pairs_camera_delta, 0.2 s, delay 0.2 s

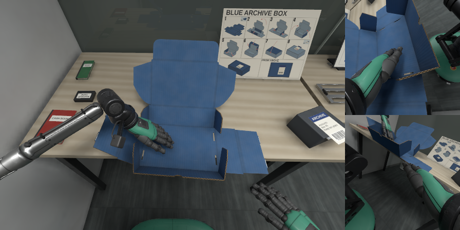R 273 320 473, -41 41 81, -35 -90 27, 29, tips 55 104 74, 27 144 97, 5 153 102, -18 145 97, -40 123 85. L -104 117 558, -26 69 67, -94 -3 -34, 29, tips 55 -104 74, 27 -143 97, 4 -153 102, -17 -145 98, -40 -123 85. Base. Head 0 45. Camera 1292, 0 -62 -79

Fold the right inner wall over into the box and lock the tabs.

R: position x=+1 y=+4 z=+5 rotation rx=+2.1 ry=+1.5 rz=-0.8 grip=+1 thumb thumb_x=+1 thumb_y=-1 thumb_z=+0 index index_x=+0 index_y=-1 index_z=+1 middle middle_x=+0 middle_y=+0 middle_z=+0 ring ring_x=+0 ring_y=+0 ring_z=+0 little little_x=+0 little_y=+1 little_z=+0 | L: position x=-7 y=+9 z=+8 rotation rx=-2.2 ry=-4.1 rz=+2.8 grip=-15 thumb thumb_x=+1 thumb_y=+0 thumb_z=+0 index index_x=+0 index_y=+0 index_z=+0 middle middle_x=-4 middle_y=+21 middle_z=+17 ring ring_x=+0 ring_y=+0 ring_z=+0 little little_x=+0 little_y=+0 little_z=+0 | base forward=+0 left=+0 turn_left=+0.0 | head pan=+0.2 tilt=-0.1
